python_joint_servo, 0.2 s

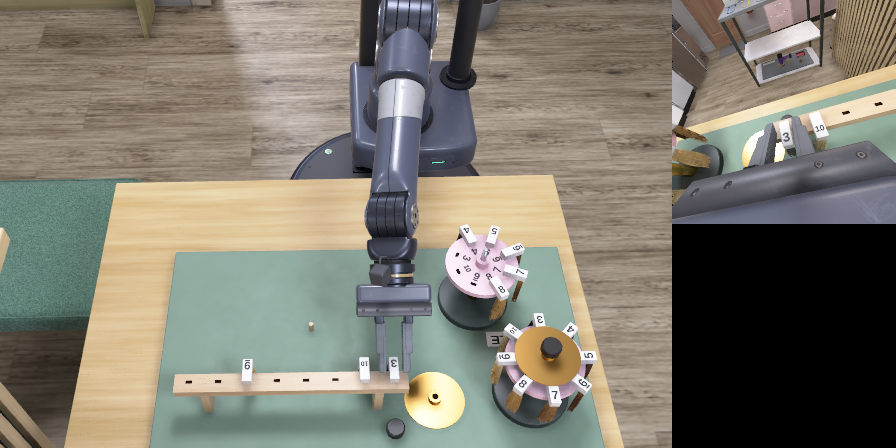R joints 7 46 59 18 20 160, 799 -65 117, 83 0 -56, 0 -100 0, 25. Torso joints 268. Base. Camera 1304 -160 1144, -60 1 -80, 1 100 0
arm.servo_j([0.120, 0.799, 1.033, 0.306, 0.350, 2.786])
arm.gripper.move(0.025)
torso.move(0.268)
base.move(0.000, 0.000, 0.000)

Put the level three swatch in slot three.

arm.servo_j([0.117, 0.822, 1.018, 0.304, 0.338, 2.791])
